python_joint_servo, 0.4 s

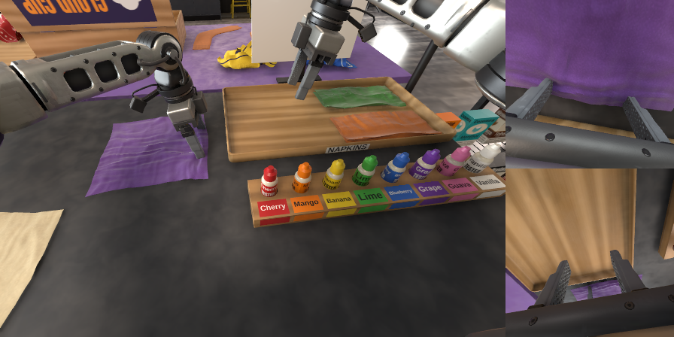R joints 92 31 -77 64 -82 96 -55, 560 -173 131, 0 26 -97, -100 0 0, 56. L joints 87 18 -91 64 -85 80 -44, 551 62 15, 0 -17 -99, 100 0 0, 98. Torso joints 296. Base. Head -8 48. Camera 118 -11 367, 66 -9 -74, -14 -99 0
right.servo_j([1.610, 0.549, -1.336, 1.125, -1.429, 1.668, -0.960])
right.gripper.move(0.056)
left.servo_j([1.518, 0.306, -1.581, 1.121, -1.489, 1.404, -0.762])
left.gripper.move(0.098)
torso.move(0.296)
base.move(0.000, 0.000, 0.000)
head.move(-0.138, 0.837)

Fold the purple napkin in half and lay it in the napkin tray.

right.servo_j([1.610, 0.522, -1.338, 1.133, -1.432, 1.658, -0.926])
left.servo_j([1.540, 0.319, -1.577, 1.130, -1.468, 1.417, -0.766])
left.gripper.move(0.101)
head.move(-0.141, 0.835)
